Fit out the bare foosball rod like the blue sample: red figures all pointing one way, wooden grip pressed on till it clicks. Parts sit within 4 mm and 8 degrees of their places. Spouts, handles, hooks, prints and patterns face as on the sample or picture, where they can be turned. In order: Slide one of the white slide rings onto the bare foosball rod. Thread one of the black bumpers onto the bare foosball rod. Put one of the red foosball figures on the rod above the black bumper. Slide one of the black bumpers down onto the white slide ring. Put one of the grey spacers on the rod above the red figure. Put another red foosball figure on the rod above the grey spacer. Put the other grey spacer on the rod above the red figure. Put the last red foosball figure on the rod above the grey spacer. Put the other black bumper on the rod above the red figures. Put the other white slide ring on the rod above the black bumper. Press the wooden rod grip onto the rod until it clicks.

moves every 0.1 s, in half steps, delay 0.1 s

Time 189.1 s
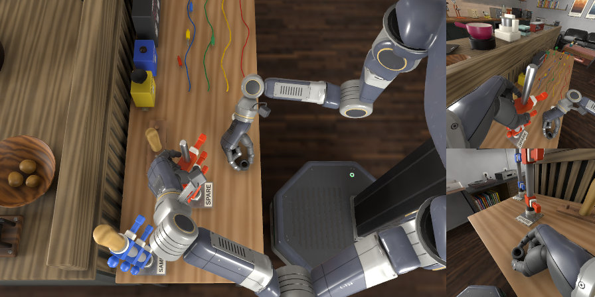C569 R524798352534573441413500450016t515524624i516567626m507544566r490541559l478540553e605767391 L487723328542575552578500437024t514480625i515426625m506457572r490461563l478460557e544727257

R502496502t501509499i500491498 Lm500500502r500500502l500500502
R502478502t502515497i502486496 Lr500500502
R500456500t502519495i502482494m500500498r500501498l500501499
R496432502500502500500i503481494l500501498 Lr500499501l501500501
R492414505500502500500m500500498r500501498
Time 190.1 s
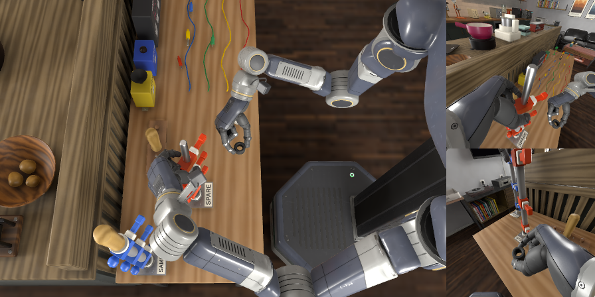C569 R518762354531573439411500455015t515525624i515566625m507544563r490543556l478541551e592764400 L487723328542575552578500437024t514481625i515426625m506457574r490460566l479461560e544727257

R491400489t501510498i502489498l500501499 L502496498
R498402478500502500500t500508498i501491498 L495482488
R501404470t501509498i502490497 L486468477t501504500i500497500
R497404468t501511498i502487497 L487462469500498500500t501508500i500492500
R491406469t501514497i502486496 L497464464498496500500
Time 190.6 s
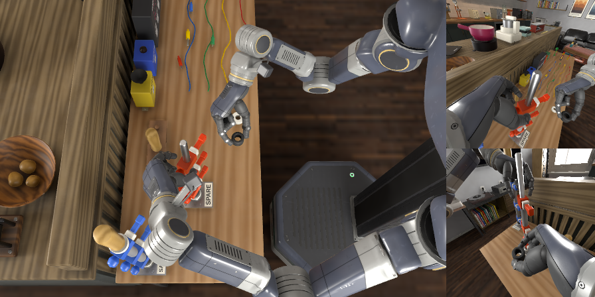C569 R516735348530574439410500456016t515524624i515566625m507545563r490543556l478542550e573756406 L484717323541575552578500438030t515484625i515422625m506457574r490460566l479461560e543723256

R483406471498502500500t501515496 L528476457498492502500
R476406474i502485496e419436511 L562492454496488502500
R468408477500504500500t501516496e422428509 L586510470496486502500
R462410481500504500500 L596526493496490502500
R458412484498506500500t500512498i502487497 L590540524498494502500
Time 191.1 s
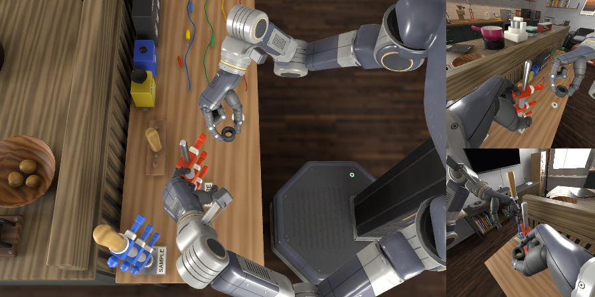C569 R508709341528574439409500458015t515525624i515566626m507545563r490543556l478542550e551738408 L500717315534577554584500446036t515488625i515418625m506457574r490460566l479461560e553733248

R454414484498506500500t500509499i501491498 L579548549498496500500e545556508
R448418481500506500500t500509498l501499501 L564552567498500500500
R446424477500506500500 L553554574496502500500
R447440473498506502500t501511497i502489497 L543558578
R453460472498506502500t501513497i502487496 L535560581498502502500
